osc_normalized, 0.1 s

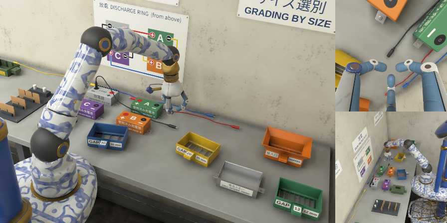R 551 -223 931, 5 -12 -99, 100 3 5, 22, tips 0 -19 133, 16 10 132, -17 10 133. Base. Camera -572 -617 1690, 79 30 -54, 39 -92 6

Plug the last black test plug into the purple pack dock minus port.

[0.001, 0.000, -0.070, 0.001, -0.006, -0.018, 0.69, 0.000, 0.000, 0.000, 0.000, 0.000, 0.000, 0.000, 0.000, 0.000, 0.000, 0.000, 0.000]
